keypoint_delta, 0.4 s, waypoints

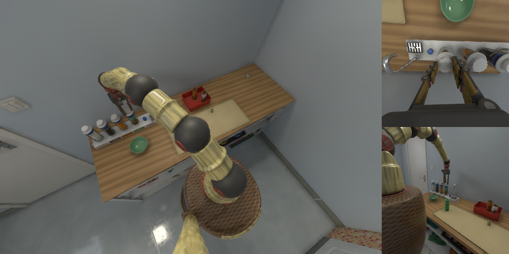R -447 828 580, 0 100 0, -84 0 -55, 40. Base. Camera 1054, 1 88 47, 100 -1 0

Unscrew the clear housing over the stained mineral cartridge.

R501499500454500514545500484 B500500500
